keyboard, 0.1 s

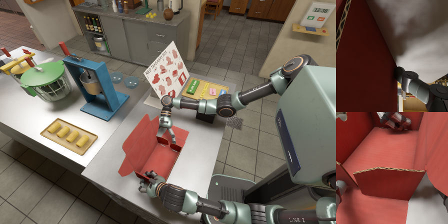R -46 772 429, -16 50 -85, -98 -1 18, 126, tips 0 -72 145, 12 71 147, -12 71 146. L -122 773 239, -59 66 47, -63 -1 -78, 2, tips 0 10 144, 12 -12 143, -12 -8 146. Base. Camera 796, -1 76 65, 100 1 0

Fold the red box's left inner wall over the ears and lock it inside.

R> d1 f3 w1 q1 j2 L> x2
